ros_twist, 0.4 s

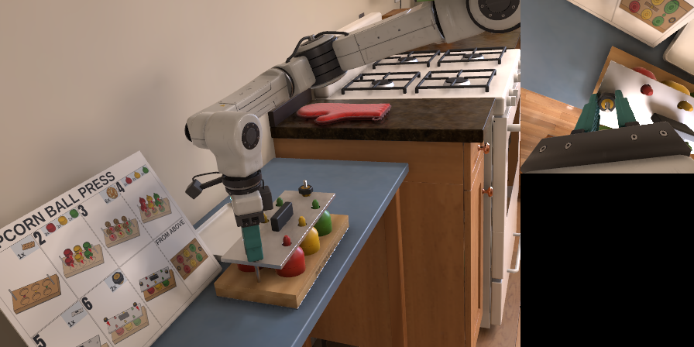R 764 254 103, 1 0 -100, 47 -88 1, 30. Base. Camera 388 1077 598, 36 -86 -36, -93 -33 -14

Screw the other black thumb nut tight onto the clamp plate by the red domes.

twist: {linear: {x: 0.000, y: 0.002, z: 0.000}, angular: {x: 0.00, y: -0.01, z: -2.07}}
gripper: {position: 0.000}
cmd_vel: {linear: {x: 0.000, y: 0.000}, angular: {z: 0.000}}
